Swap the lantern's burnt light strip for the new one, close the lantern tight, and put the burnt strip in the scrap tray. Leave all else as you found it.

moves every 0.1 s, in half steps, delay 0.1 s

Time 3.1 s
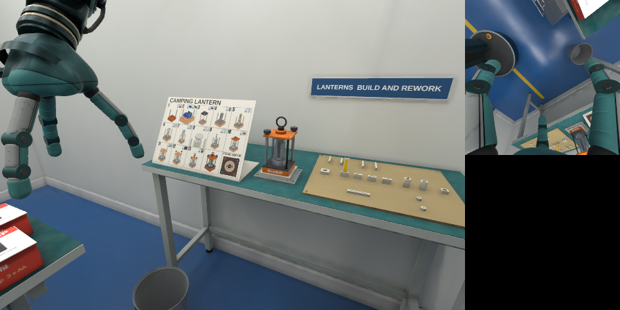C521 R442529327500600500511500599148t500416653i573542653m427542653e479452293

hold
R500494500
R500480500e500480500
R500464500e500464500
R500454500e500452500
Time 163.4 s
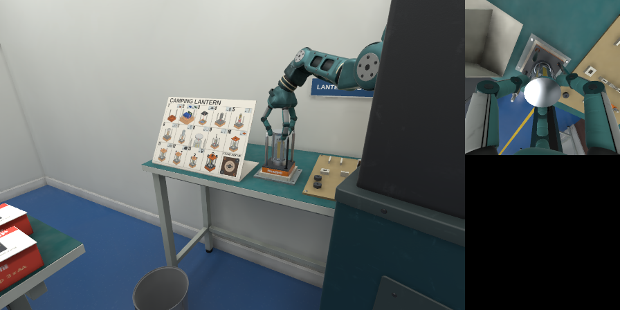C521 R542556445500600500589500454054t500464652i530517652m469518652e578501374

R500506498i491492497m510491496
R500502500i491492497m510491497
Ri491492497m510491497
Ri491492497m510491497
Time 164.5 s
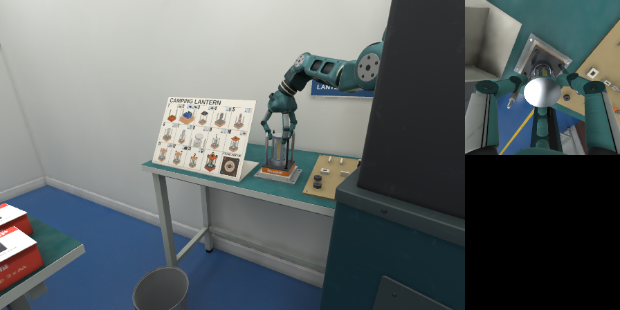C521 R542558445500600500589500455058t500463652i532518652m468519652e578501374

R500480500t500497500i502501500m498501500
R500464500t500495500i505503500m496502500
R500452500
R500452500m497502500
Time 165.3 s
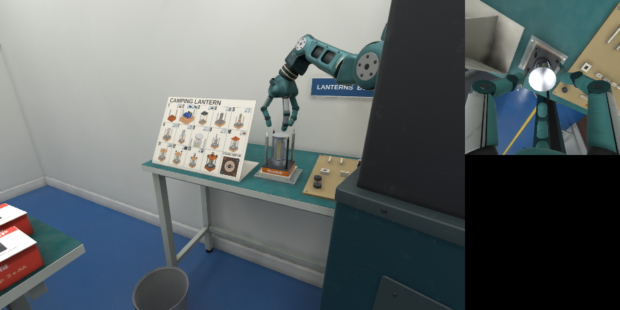C521 R542546445500600500582500443069t500457653i537521652m463521652e577501373

R498498500500564500500
R500500498500550500500
R500498500500524500500
R500498500500506500500
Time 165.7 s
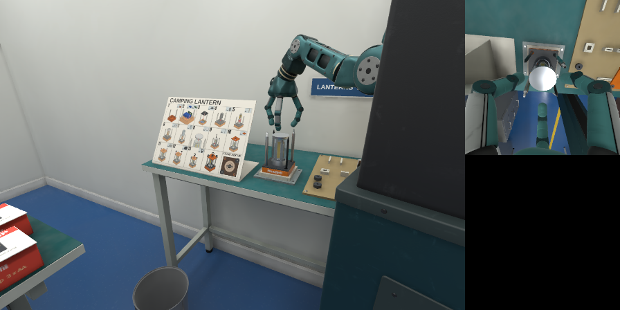C521 R542545445500600500558500419069t500457653i537521652m463521652e576502371

hold
hold
R517500487t500506500i496498501m504498501
R537500474t500511500i491495501m509495501
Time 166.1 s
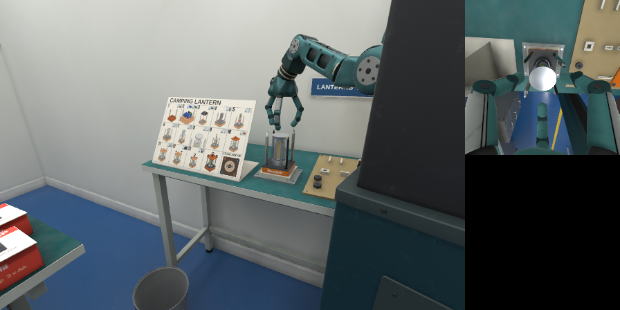C521 R543545444500600500558500419067t500458653i536521652m463521652e576503370

R560502460t500504499i496498500m504498500
R576504450t500502500
R583504444t500503500i497498500m503498500
R583504442t500505499i494497499m506497499
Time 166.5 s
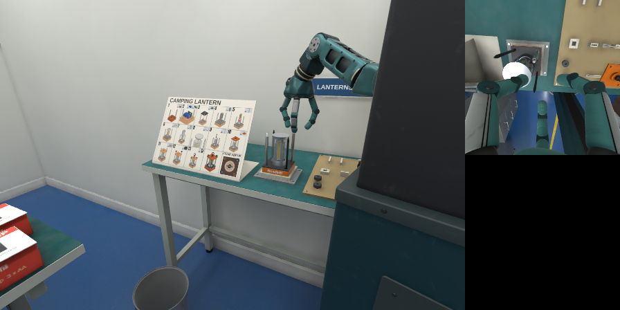C521 R558546434500600500558501419055t500465653i531518652m468518652e584509359

R583504444t500502500i499499500m501499500
R581506443t500502500i498499500m502499500
R581510443t500505499i494496498m506497498
R581514443t500501500i498499500m502499500
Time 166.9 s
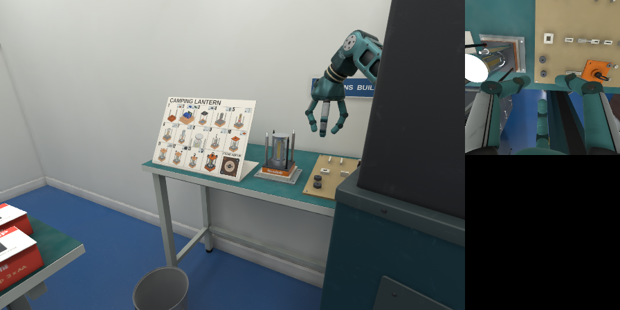C521 R575547421500600500558501419045t500469652i527516652m473516652e591514345

R581520443t500498501i501501501m499500501
R579524441t500497501
R579526443
R577526442
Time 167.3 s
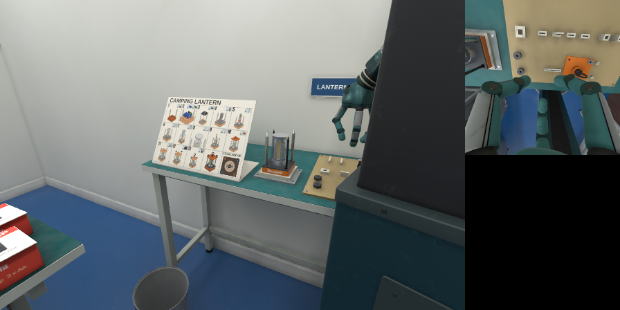C521 R593552409499600500558501419047t500468653i528516653m472516653e593515332

R577528442
R577528444
R570536449
R558544457
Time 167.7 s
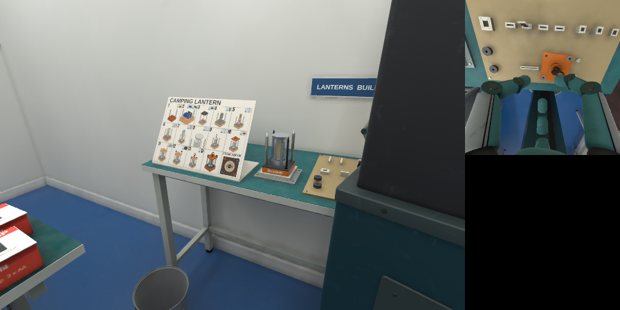C521 R609558397499600501558501419048t500468653i528516653m472516653e590515325

R537546474
R516544489
R505532497
R502516498
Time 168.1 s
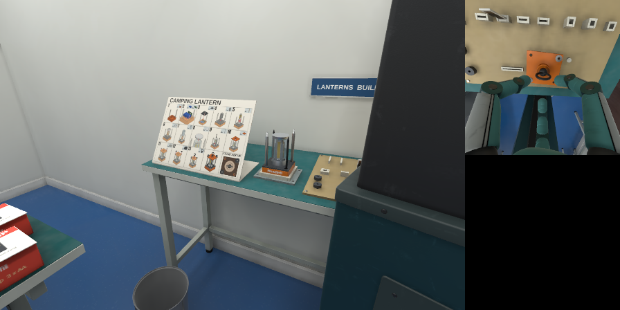C521 R614567393500600500558500419048t500468653i528516653m472516653e589515323

hold
R500500500
hold
hold
R500518500500502500500
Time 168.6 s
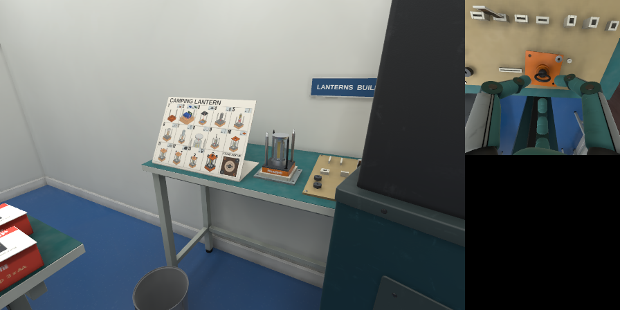C521 R614568393500600500558500419048t500468653i528516653m472516653e589515323

R500536500500504500500
R500556500500506500500
R500568500500506500500
R500564500500506500500
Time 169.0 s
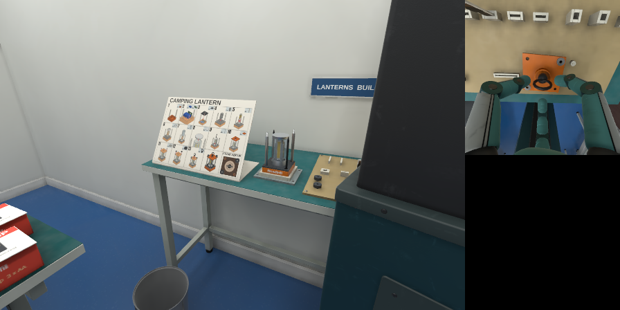C521 R614579393500600500555500416048t500468653i528516653m472516653e589515323

R500550500
R500532500500502498500
R500516500
R500506500502502500500
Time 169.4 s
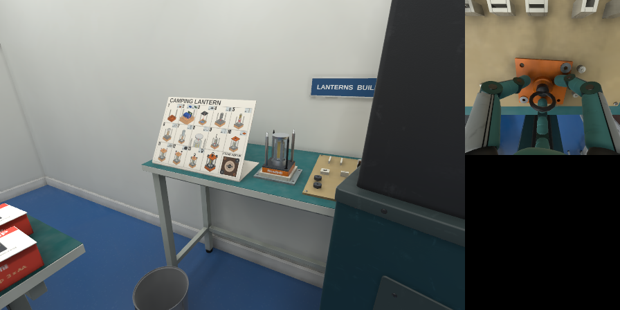C521 R614587393500600499553499415048t500468653i528516653m472516653e589515323

hold
R500500500500500500500
hold
Rt500503500i497498500m503498500
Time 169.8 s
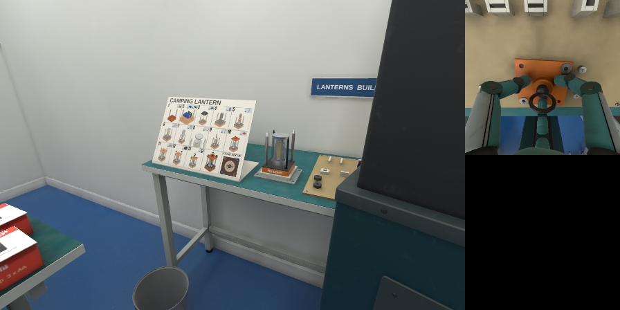C521 R614587393500600500553500415048t500468653i528516653m472516653e589515323

Rt500509500i492495500m508496500
Rt500512500i489494500m511494500
Rt500502499i497498499m503498499
Rt500505497i492496496m508496496
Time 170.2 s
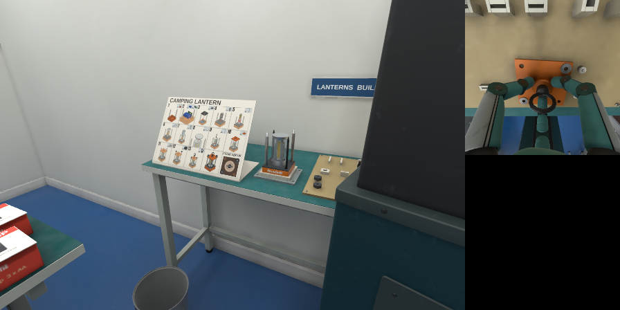C521 R614587393500600500553500415035t500475653i522513654m478513654e589515323

Rt500510495i486492493m514492493
Rt500514495i484490492m516491492
R500494500t500513495
R500486500t500512495
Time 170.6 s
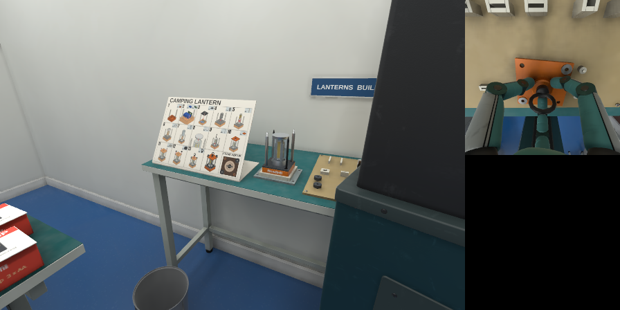C521 R614586393500600500553500415032t500476652i521512652m479512652e589515323

R500470500
R500454500
R500436500
R495422503
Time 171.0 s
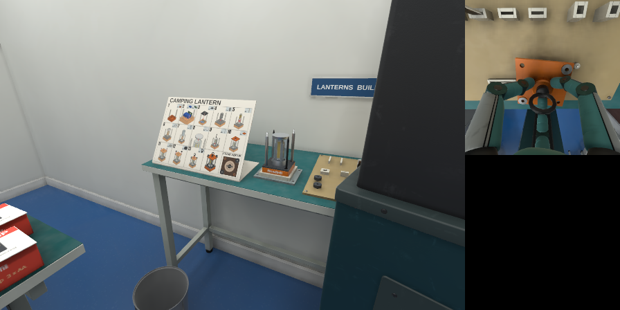C521 R614577393500600500553500415032t500476652i521512652m479512652e588515322

R484420511
R468428523
R449442538500498500500
R435454547500496502500
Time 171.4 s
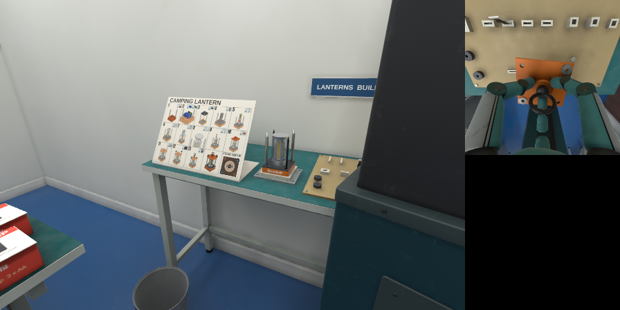C521 R607562398501600500553500415032t500476652i521512652m479512652e590515323

R428462554
R425464556500498500500
R423464556500498500500
R421464555500496502500
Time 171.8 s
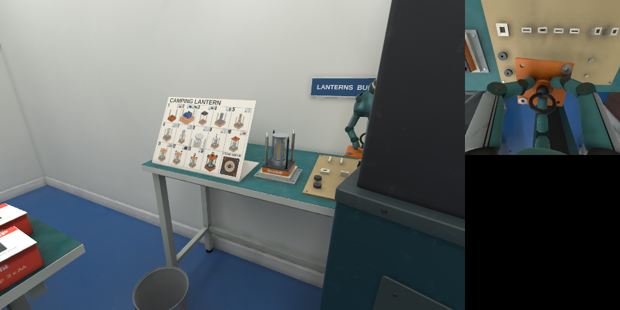C521 R592554410501600500555499416032t500476652i521512652m479512652e593515332

R423464556
R423464556502496500500
R423466556
R421470555
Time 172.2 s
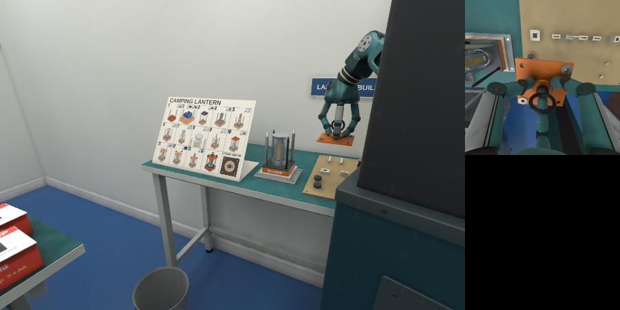C521 R575546422501600500557500418032t500476652i521512652m479512652e591513346

R421478555500498502500
R419486555
R419492555
R419496555
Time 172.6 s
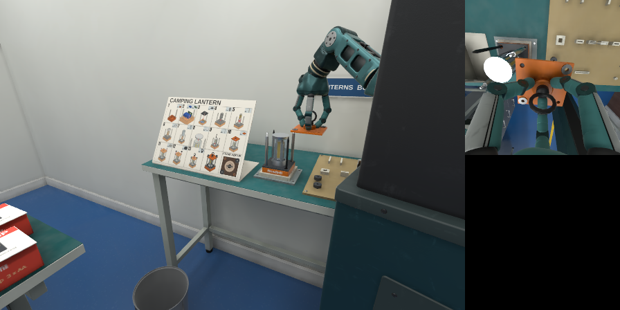C521 R557543434500600499558499418032t500476652i521512652m479512652e584509360

R424498554
R431500547
R452508532
R473516518
